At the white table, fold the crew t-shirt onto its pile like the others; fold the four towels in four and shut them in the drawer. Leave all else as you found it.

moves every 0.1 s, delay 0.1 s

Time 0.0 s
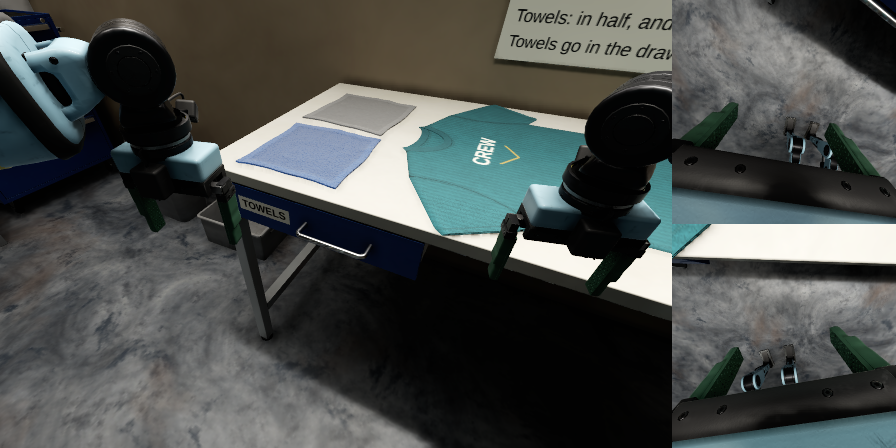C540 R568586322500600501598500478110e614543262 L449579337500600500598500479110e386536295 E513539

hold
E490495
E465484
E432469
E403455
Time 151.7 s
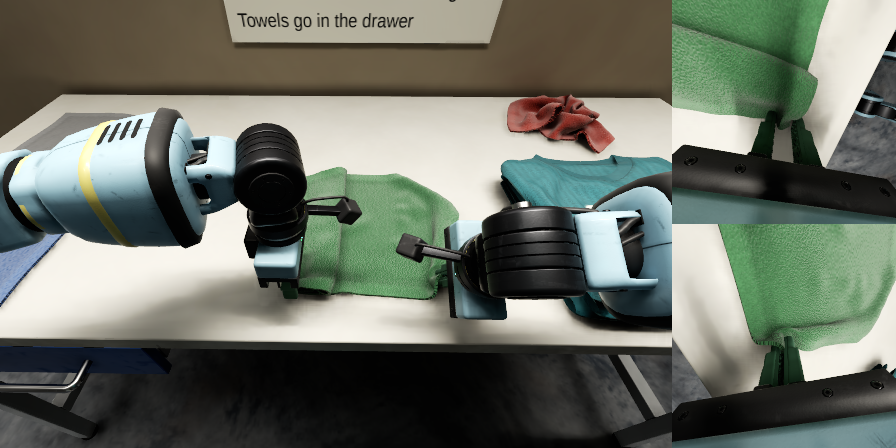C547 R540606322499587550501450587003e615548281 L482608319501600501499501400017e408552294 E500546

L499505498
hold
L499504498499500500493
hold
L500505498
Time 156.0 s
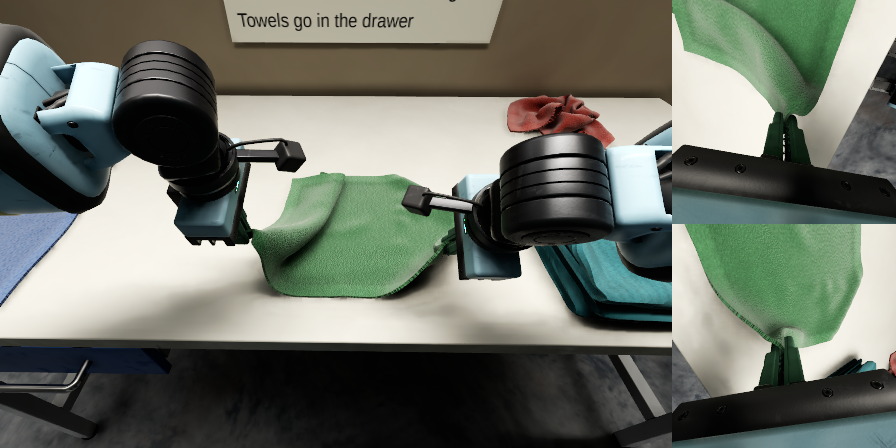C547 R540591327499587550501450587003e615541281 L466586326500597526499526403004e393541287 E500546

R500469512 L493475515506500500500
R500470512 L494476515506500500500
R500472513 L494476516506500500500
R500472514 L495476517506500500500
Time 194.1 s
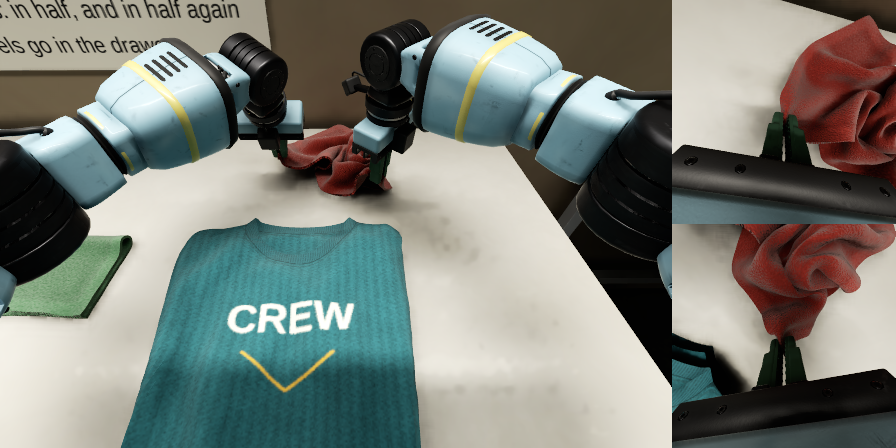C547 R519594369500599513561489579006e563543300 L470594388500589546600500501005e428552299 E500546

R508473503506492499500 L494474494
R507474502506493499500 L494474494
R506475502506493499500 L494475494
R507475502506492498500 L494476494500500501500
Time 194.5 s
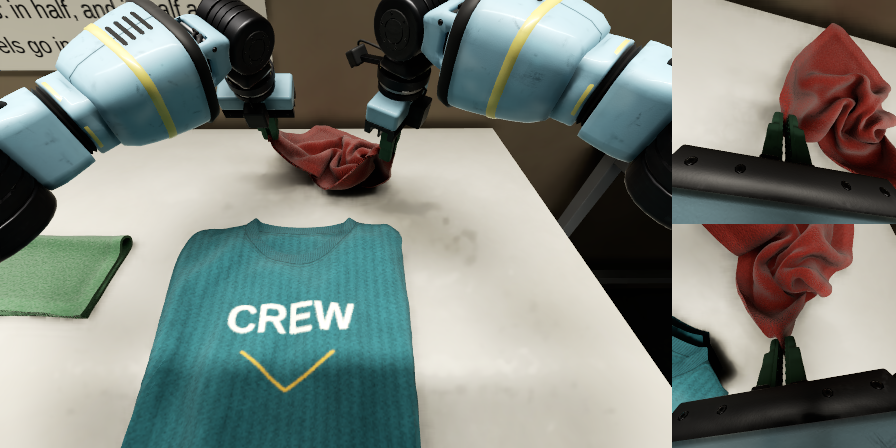C547 R522582370499597522551481584006e570537299 L467582385500589546600499501005e424546298 E500546

R507474503506492498500 L493474495
R508473503506493498500 L493473494501500500500
R508471503506492497500e509484495 L493472493
R508470502506491497500e509483495 L492470493502500500500
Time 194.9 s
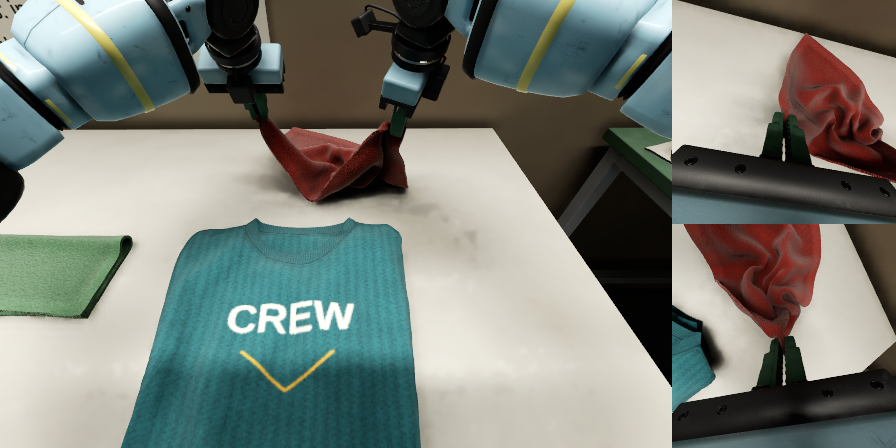C547 R526571371499595531541472587006e575532297 L464571383500589547600500501005e421542297 E500546

R508470502506491497500e509483494 L493469493502500500500
R509469503507492497500e510486494 L492469493502500500500
R509468503507492496500e508487494 L492469493503500500500
R508469503507491496500e508488494 L492469493503500500500
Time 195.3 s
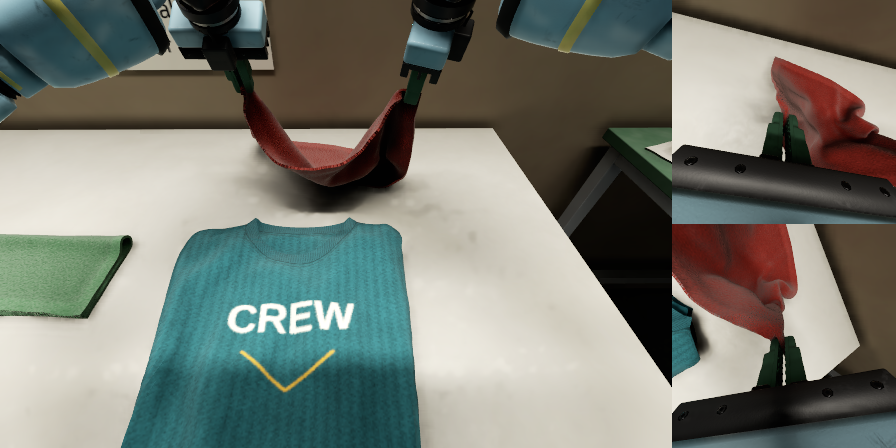C547 R529557372499592540528461588006e579525295 L461557379500587549600500501005e416536296 E500546

R508469502507491496500e507488495 L492469493503500500500
R508471502506492496500e506487494 L493470494503500500500
R508472502506493496500 L493472494
R508474503506493496500 L493474494502500500500
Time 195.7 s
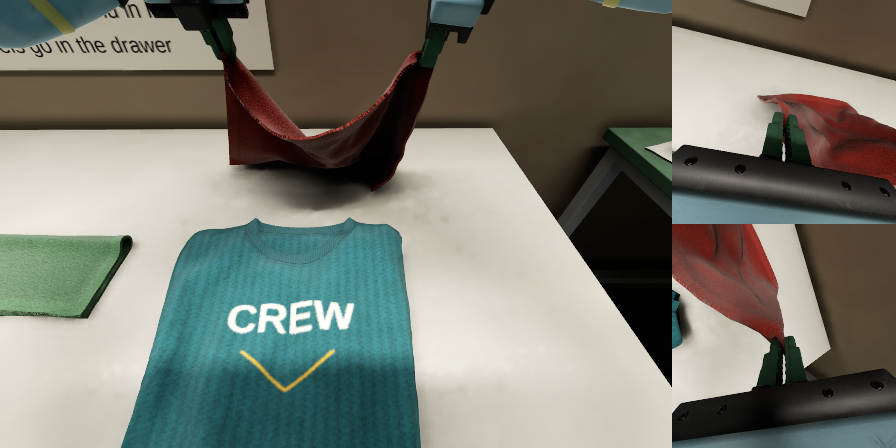C547 R533544373499587549514452586006e582520292 L458544377500585553600500501005e413530294 E500546

R507476502505494496500 L494477495503499500500e495487495
R505479502504495497500 L495478496503500500500
R504481502504495497500 L495481496502500500500
R504485502503496497500 L496485497
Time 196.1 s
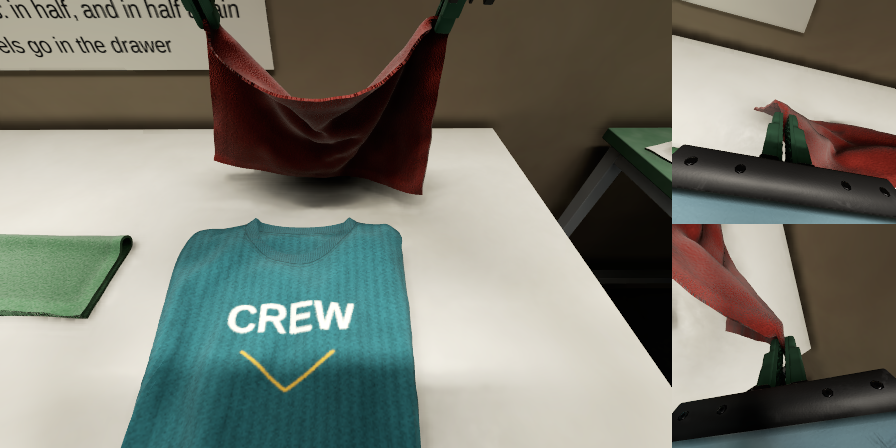C547 R536534374499584555503445584006e583516290 L455534374500583556600500501005e411524292 E500546

R503489501503497498500 L497489498501500500500
R502494500 L499494498
hold
hold
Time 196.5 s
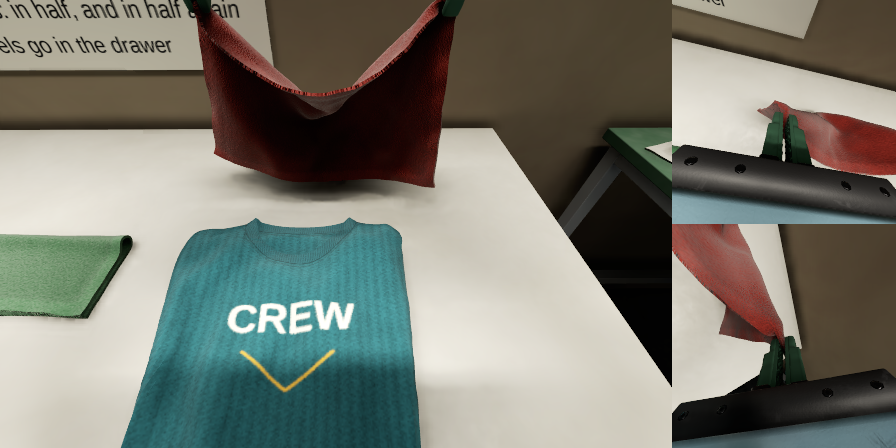C547 R537530374499582558499442582006e584514289 L454530373500582557600500501005e411522291 E500546

hold
hold
hold
hold
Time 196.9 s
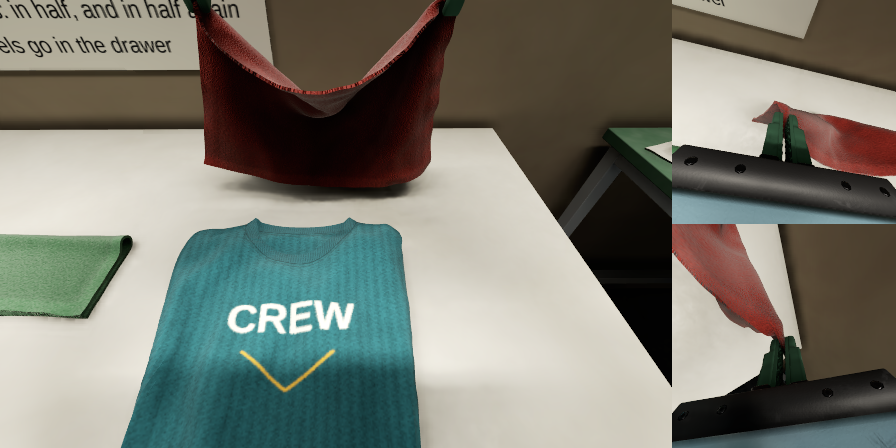C547 R537530374499582558499442582006e584514289 L454530373500582557600500501005e411522291 E500546

hold
R501497499 L499497499
R503493497 L497493497501500500500
R505489495501500500500 L496489495
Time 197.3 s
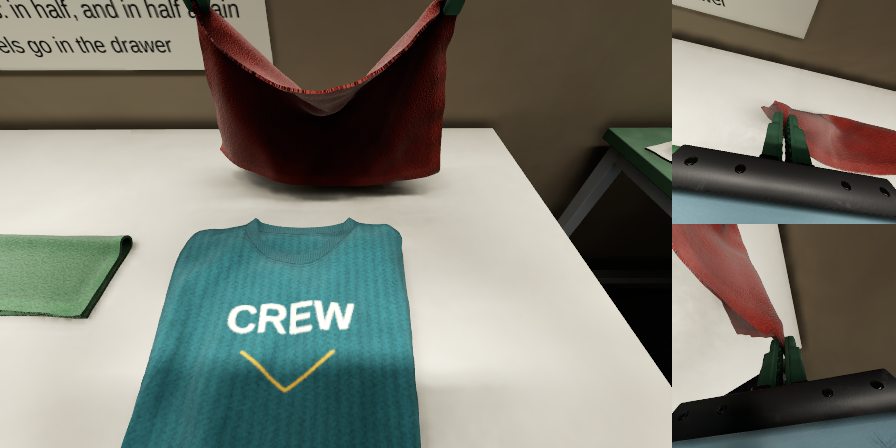C547 R537529374499582558499442582006e584514289 L454529373500582557600500501005e411522291 E500546

R505488494 L496487494501500500500
R506486494501500500500 L496486494
R507484493 L495485494501500500500
R507483493501500500500e505490493 L495483493
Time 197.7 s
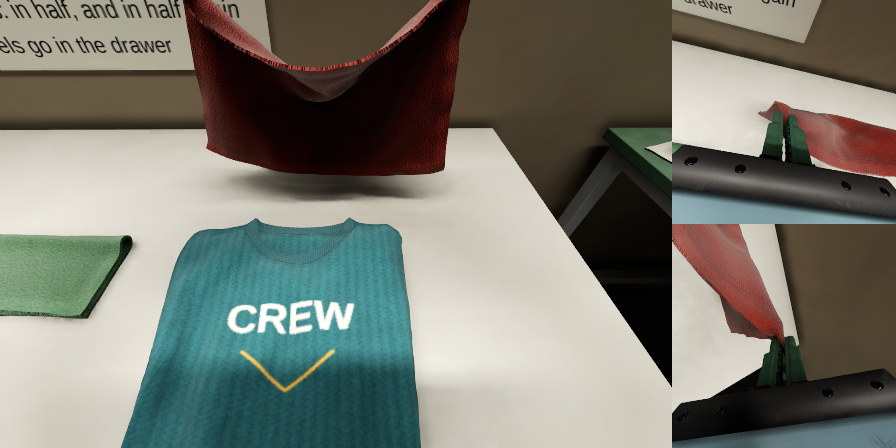C547 R540524372499581559499441581006e586512288 L452524370500581558600500501005e409520289 E500546

R507483493501500500500 L495482492501500500500
R508482492501500500500 L494483492502500500500
R508484493501500500500 L494484493
R507484493 L494484493
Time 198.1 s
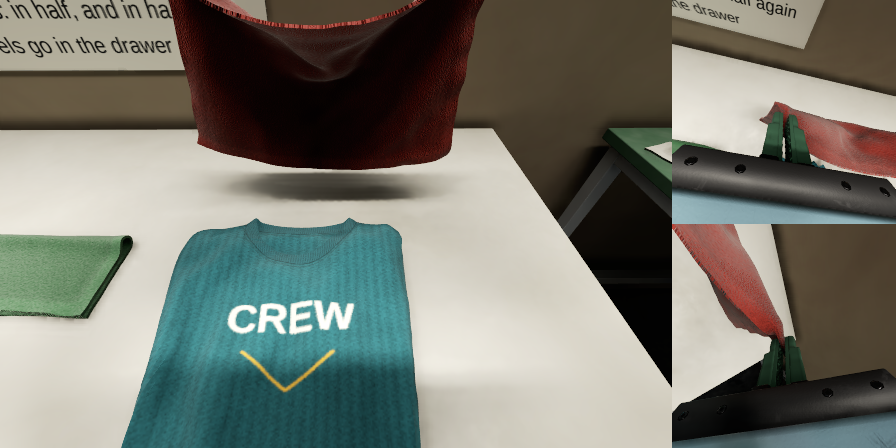C547 R543516368499580560499440580006e588508285 L450516367500580560600500501005e408517288 E500546

R506485494501500500500 L495485493501500500500
R506486494 L496486494
R505488495501500500500 L496488495
R505491496501500500500 L497491496501500501500
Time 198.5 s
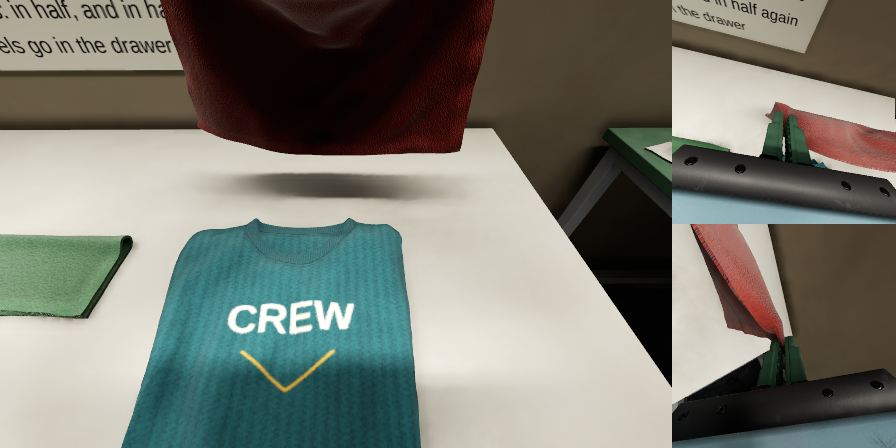C547 R546510366499579561499439579006e590506283 L448510364500579561600499501005e407514286 E500546

R504493497 L498493497e498494496
hold
hold
hold
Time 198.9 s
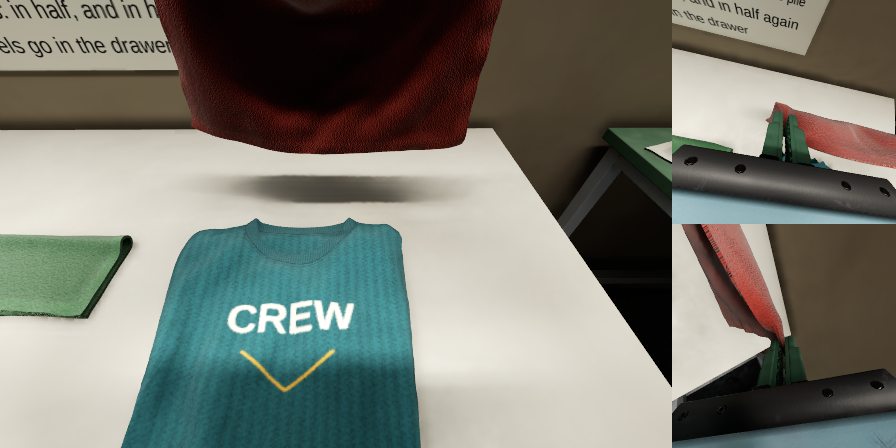C547 R547508365499579561499439579006e590505282 L447508363499579562600500501005e406512285 E500546

hold
hold
hold
B500501500
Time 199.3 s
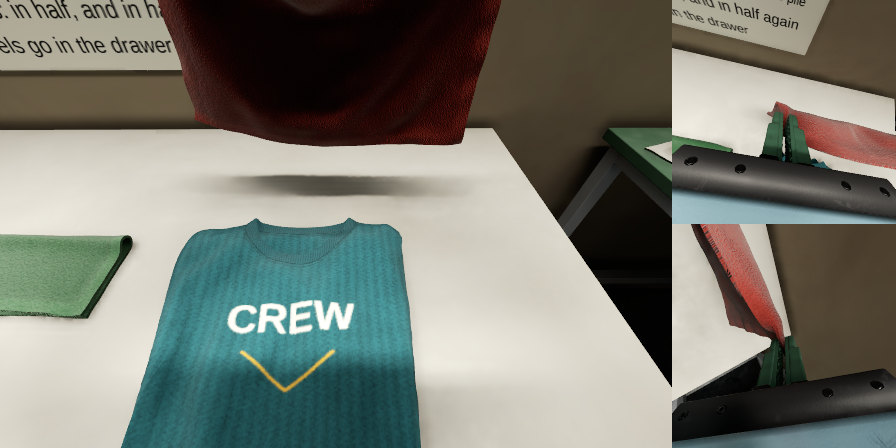C547 R547508365499579561499439579006e590505282 L447508363499579562600500501005e406512285 E500546

B499503500
B497505500
B496507500
B495510500
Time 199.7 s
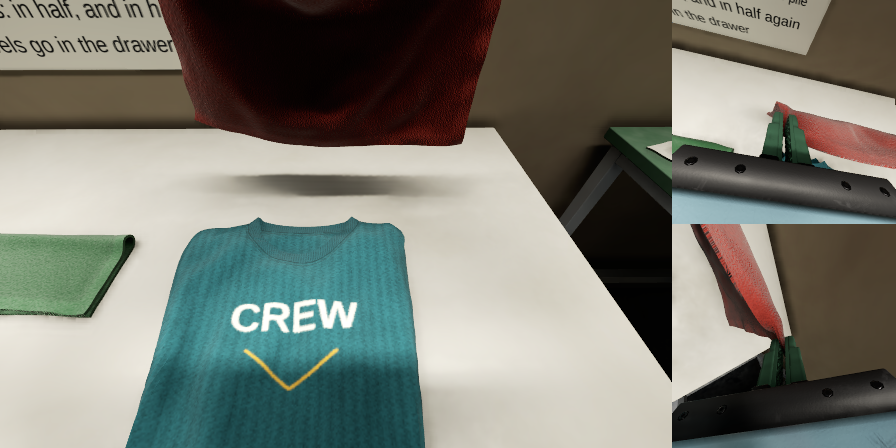C547 R547508365499579561499439579006e590505282 L447508363499579562600500501005e407512285 E500546

B494513500
B492515500
B491517500
B490519500
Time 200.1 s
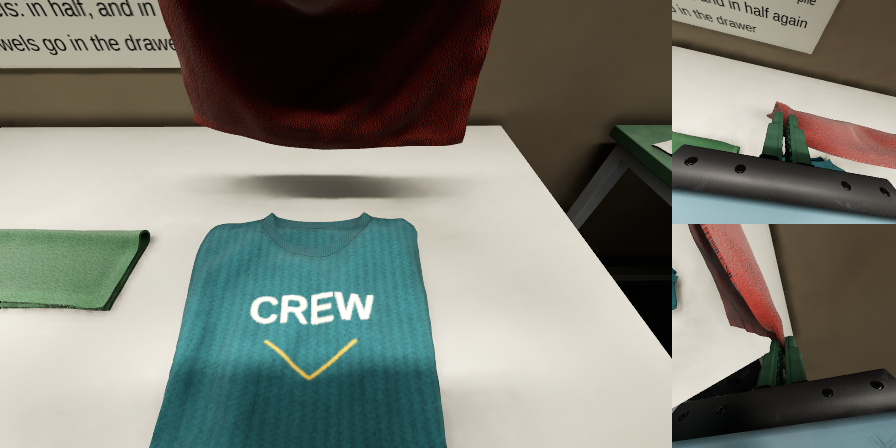C547 R547508365499579561499439579006e591505282 L447508363499579562600500501005e407512285 E500546

B489521500
B488523500
B488525500
B487527500
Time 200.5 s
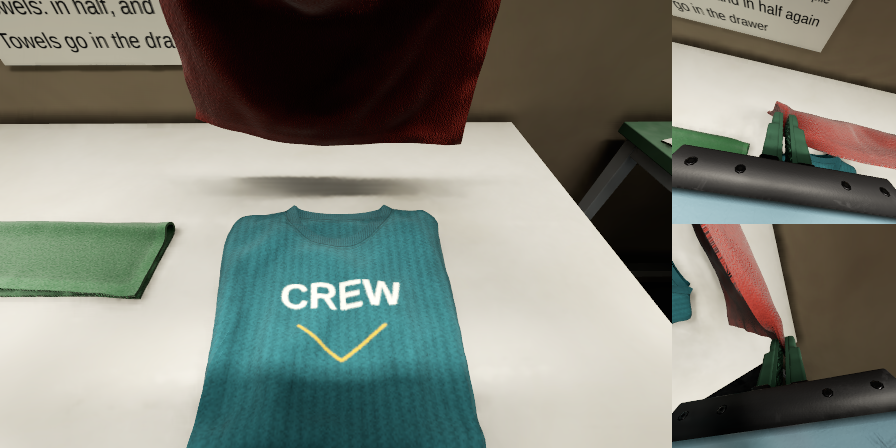C547 R547508365499579561499439579006e592505283 L447508363499579562600500501005e408512285 E500546

B485529500
B484530500
B484532499
B483534499
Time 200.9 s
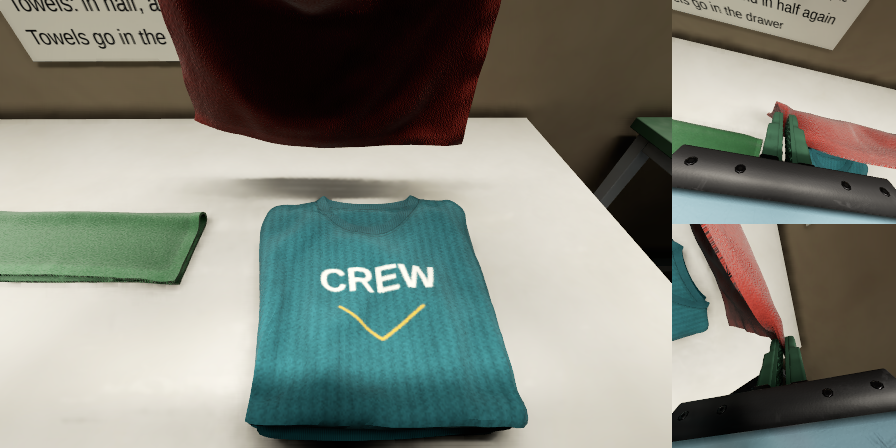C547 R547508365499579561499439579006e592505283 L447508363499579562600500501005e408512286 E500546

B482535500
B482536500
B482537500
B481537500
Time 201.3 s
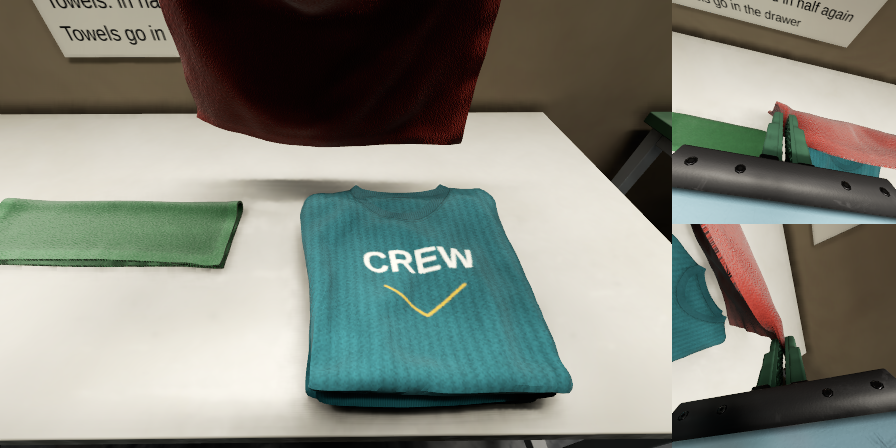C547 R547508365499579561499439579006e592505283 L447508363499579562600500501005e408512286 E500546

B480538500
B480539500
B480540500
B479540500
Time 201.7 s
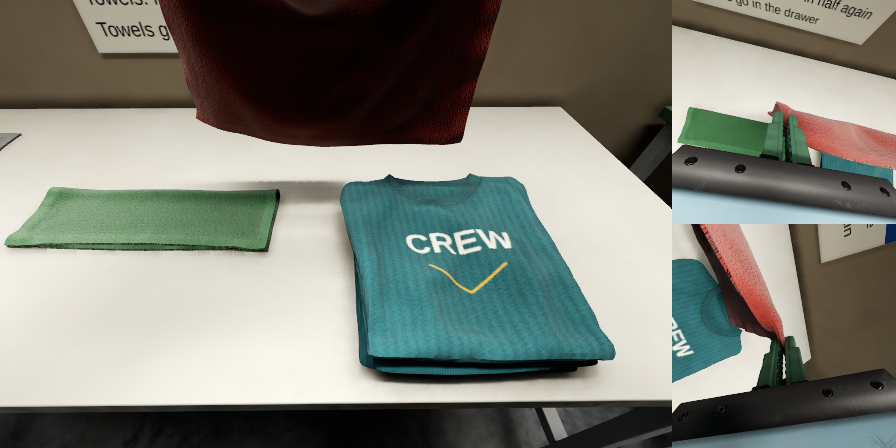C547 R547508365499579561499439579006e592505283 L447508363499579562600500501005e409512286 E500546

B479541500
B479541500
B480540499
B480539499
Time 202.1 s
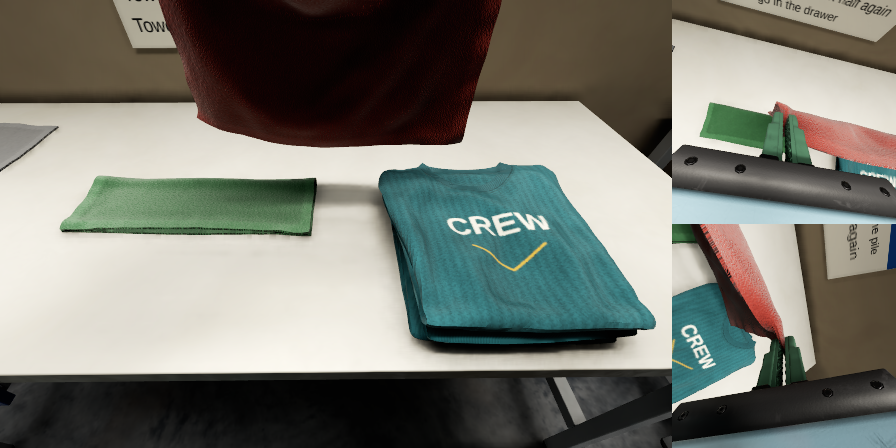C547 R547508365499579561499439579006e592505283 L447508363499579562600500501005e409512286 E500546

B480540500
B480539500
B480538500
B481537500
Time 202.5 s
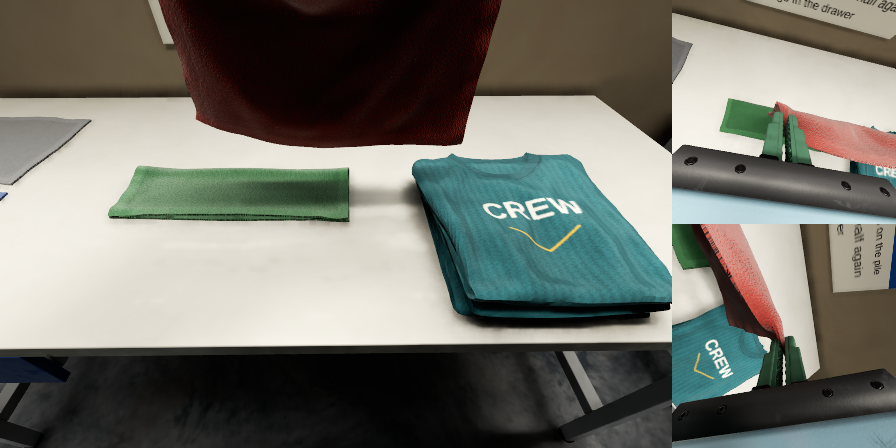C547 R547508365499579561499439579006e592505283 L447508363499579562600500501005e409512286 E500546

B482536500
B482536500
B483534500
B483533500
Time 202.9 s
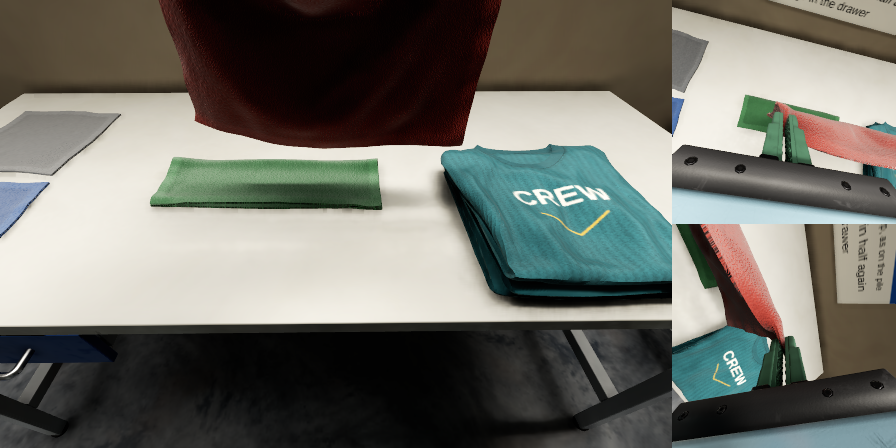C547 R547508365499579561499439579006e592505283 L447508363499579562600500501005e408512286 E500546

B484531500
B485530500
B486528500
B487527500
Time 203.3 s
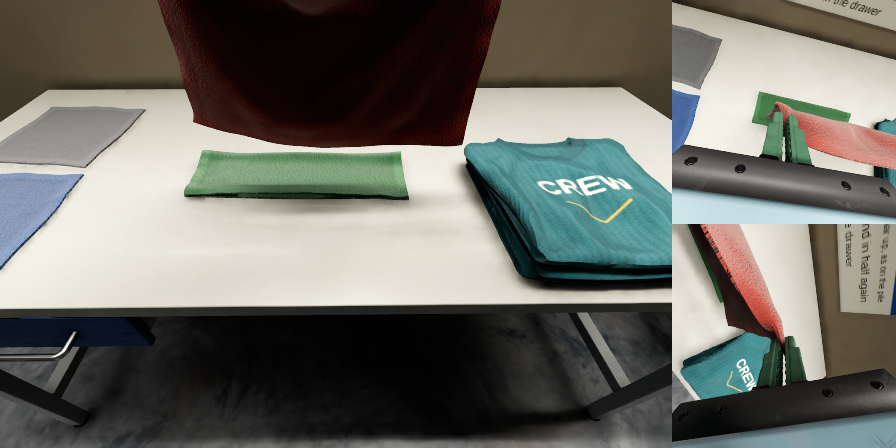C547 R547508365499579561499439579006e592505283 L447508363499579562600500501005e408512286 E500546

B488524500
B488522499
B489520499
B491519500
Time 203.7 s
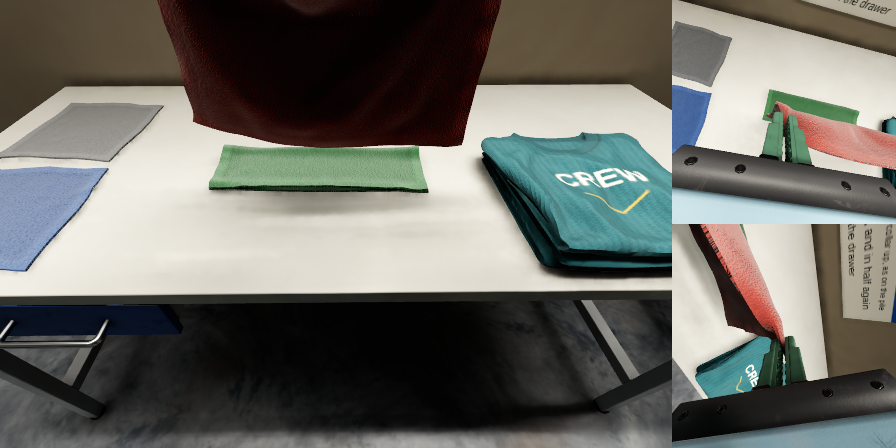C547 R547508365499579561499439579006e591505283 L447508363499579562600500501005e408512285 E500546

B492516501
B493514500
B494511500
B496509500
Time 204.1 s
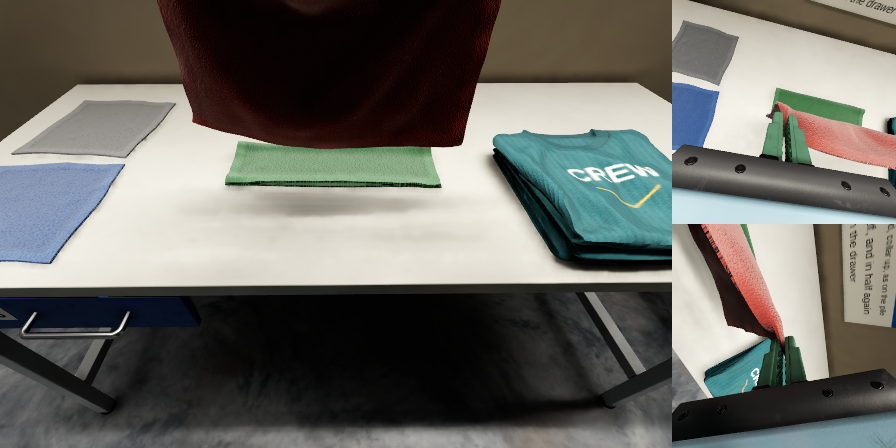C547 R547508365499579561499439579006e591505282 L447508363499579562600500501005e407512285 E500546

B497507500
B498504500
hold
hold
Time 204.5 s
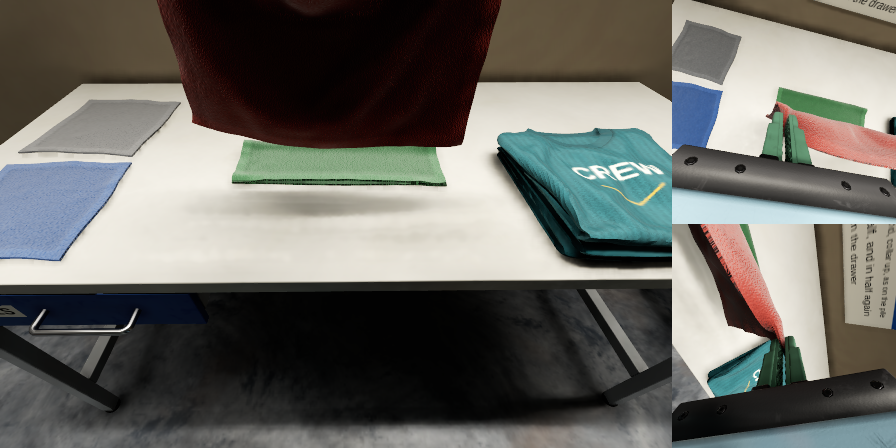C547 R547508365499579561499439579006e591505282 L447508363499579562600500501005e407512285 E500546

hold
hold
hold
hold
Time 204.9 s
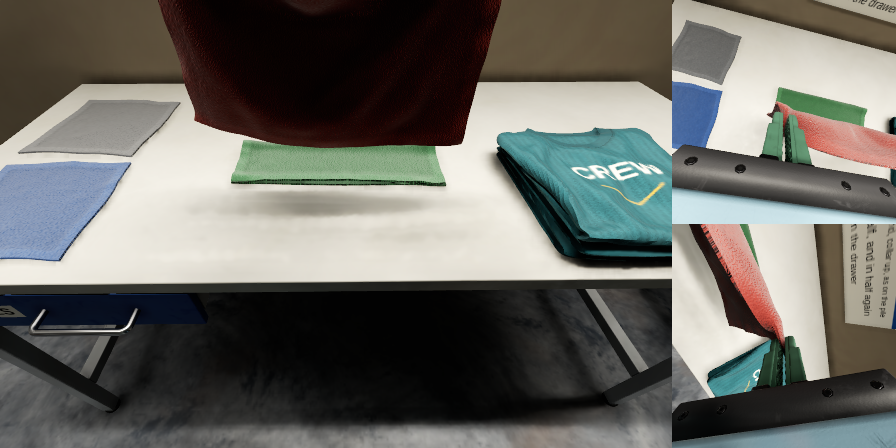C547 R547508365499579561499439579006e590505282 L447508363499579562600500501005e406512285 E500546

hold
R501503494499500500500 L500503494499500500500
R502506487498500500500 L500506487498500500500
R502508482497500500500 L501508481497500500500
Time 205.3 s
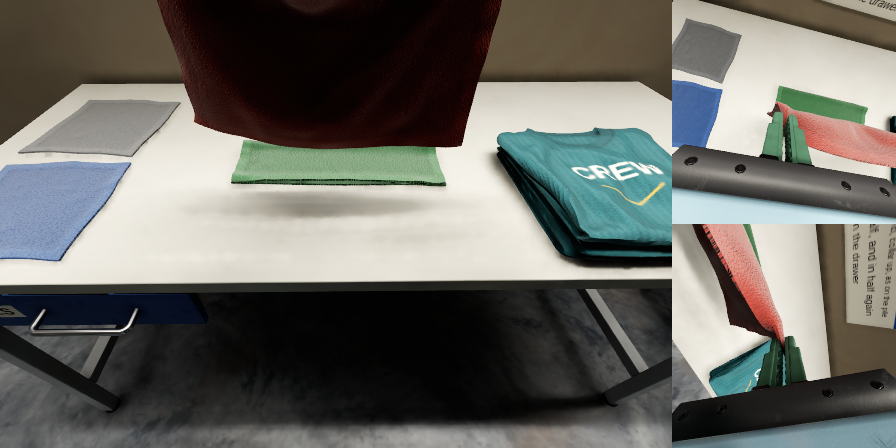C547 R547509363499580560499440580006e591505282 L447509362499579561600500501005e406512285 E500546

R503509478497500500500 L501510478496500500500
R503511475496500500500 L501512475496500500500
R504513473496500500500 L501513473496500500500
R504514471495500500500 L501513471495500500500e486501493
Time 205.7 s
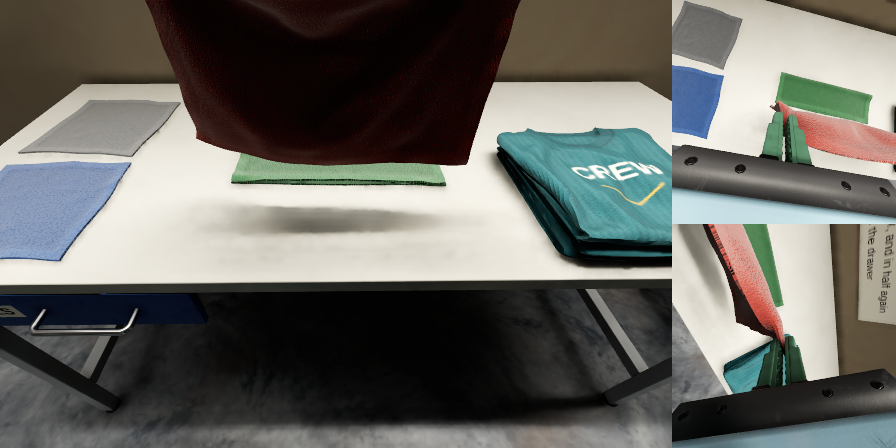C547 R548513353499582557499443582006e598507280 L447513352499582557600500501005e401515283 E500546

R504514470495500500500e517502491 L501514470495499499500e484497489
R503514470495500499500e516502490 L501515469495499499500e485498490
R503515470495499499500e515504492 L502516470495500500500e487503493
R504515472495499500500e514506493 L502516472495500500500e489502494
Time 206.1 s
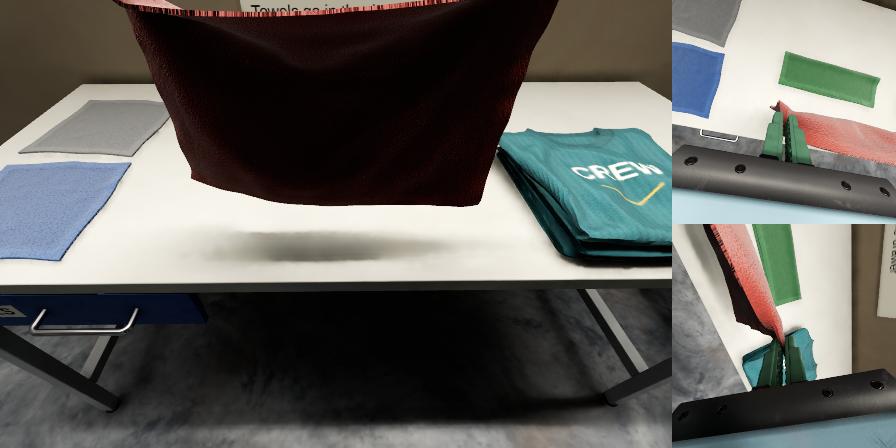C547 R550519340500586551499449586006e605509276 L448519339499586551600500502005e394515280 E500546

R504516474495500500500e513506493 L501515474495500500500e488498490
R503516476495500500500e512506494 L500515476495500500500e489498491
R503515479495500500500e510505495 L501515478495500500500e491502494
R503516482496500500500 L501517481495500500500
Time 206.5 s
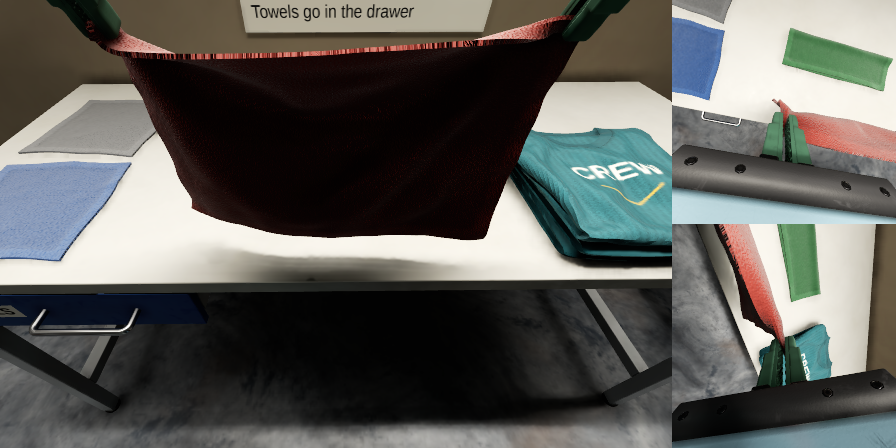C547 R551526329499589546498454589006e611511273 L449526328499589546600500502005e389516276 E500546

R503518483496500500500 L501518484496500500500
R502519484496500500500 L501518484497500500500
R502520484496500500500 L500520484496500500500
R502521485496500500500 L500521485496500500500
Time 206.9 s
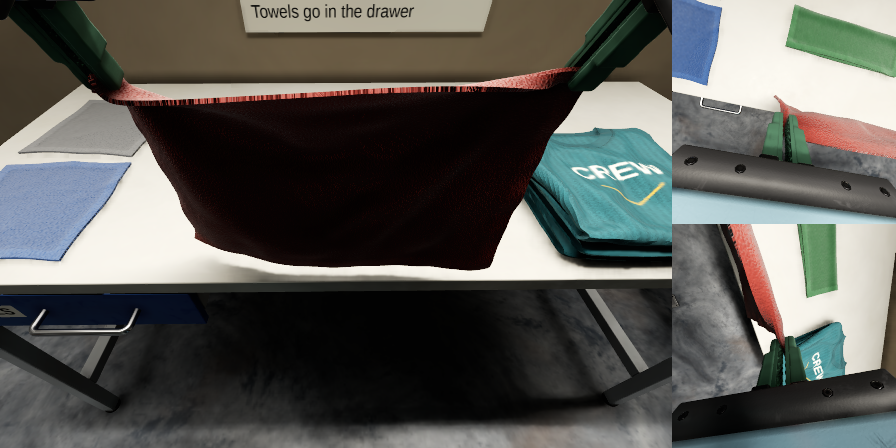C547 R552534322500591541498459591006e616514271 L449534320499591541600500502005e386518275 E500546

R502520486497500500500 L500520486497500500500
R502519487497500500500 L501519487497500500500
R502517489497500500500 L501517489497500500500
R502514492 L500514492
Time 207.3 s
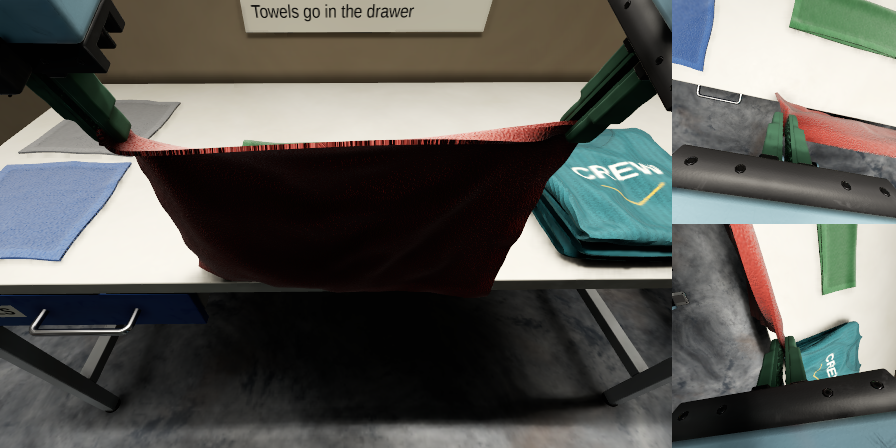C547 R553543316500593536498464593006e619518270 L450543314499593536600500502005e383522274 E500546

R501509494498500500500e503501497 L500510494498500500500
R501505496 L500505496
hold
R500500500
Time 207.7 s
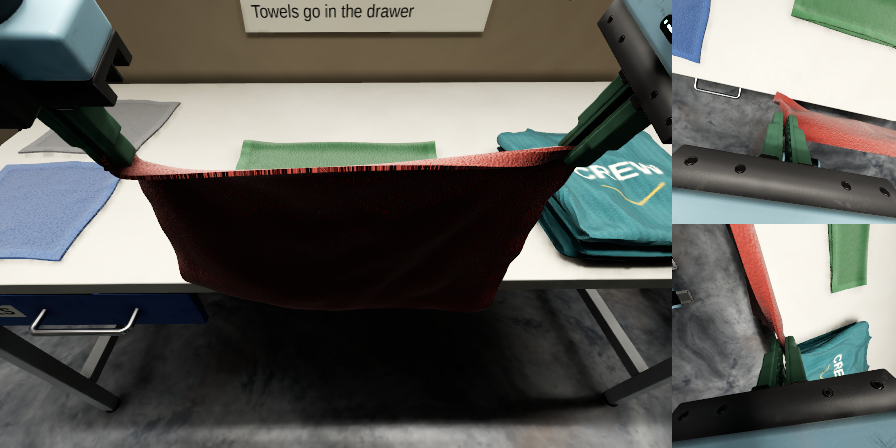C547 R554546314500594534498466594006e621520268 L450547312499594534600500502005e382524274 E500546

hold
hold
hold
hold
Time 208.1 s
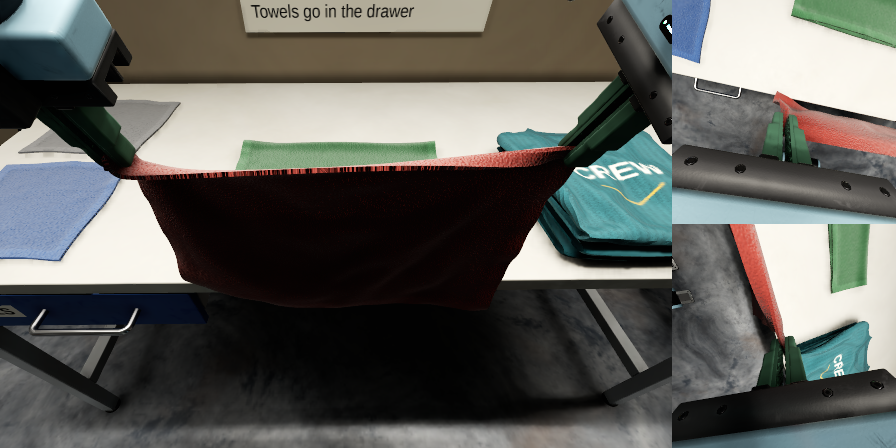C547 R553546314500594534498466594006e621520268 L450546312499594534600500502005e382524274 E500546

hold
R500503496499500500500 L500503497
R500506492 L500506493499500500500
R500509489498500500500 L500509489498500500500
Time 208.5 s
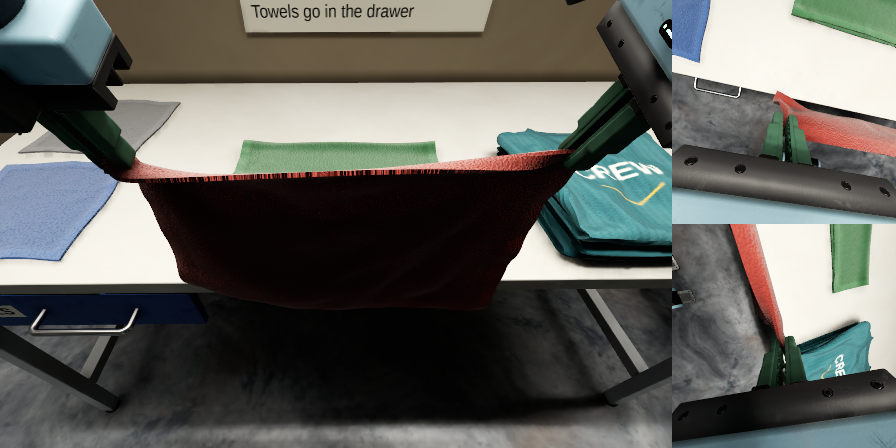C547 R553547313499594533498467594006e621520268 L450547311499594534600500502005e381524274 E500546

R500510487498500500500 L500511487497500500500
R500511487498500500500 L500512486e495502496
R500512488498500500500 L501511487498500500500e495501496
R500511490498500500500 L501510490498500500500
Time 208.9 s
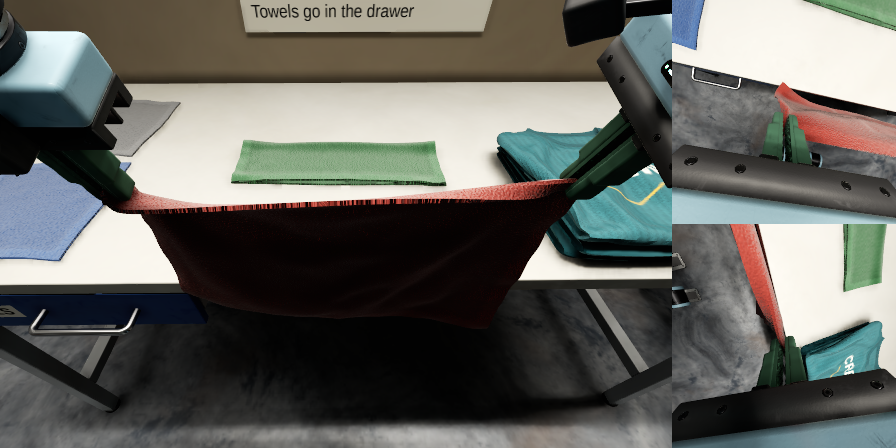C547 R553552307499595531498469595006e623522267 L450552306499595531600500502005e380526273 E500546

R500510494498500500500 L500510494
R500509499 L499509499
R500508504 L499508504
R500507509501500500500 L500507509501500500500
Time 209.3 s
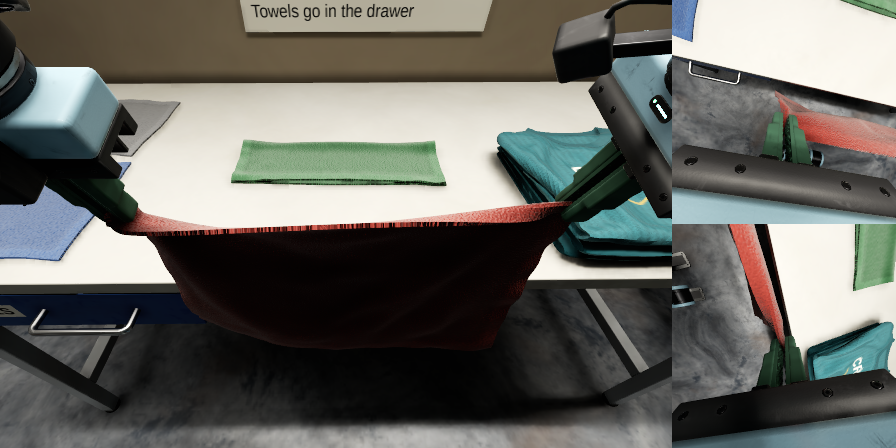C547 R553556306499596529498471596006e624523267 L450556304499596530600500502005e379527272 E500546

R500507513502500500500 L500507513
R500506516502500500500 L500506516502500500500
R500505518502500500500e497499503 L500505518
R500505519502500500500e498500503 L500505519503501500500
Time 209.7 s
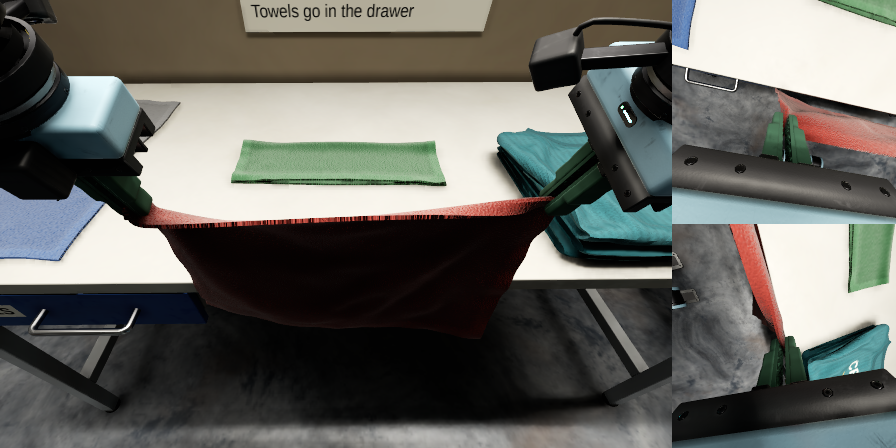C547 R553559311499595532498468595006e623525268 L450559310499595532600500502005e379529273 E500546

R500503519503500500500 L500504519503500500500
R499503520503500500500 L500502520503500500500
R499501522503500500500 L500501522503500500500
R500501525504500500500 L500502525504500500500
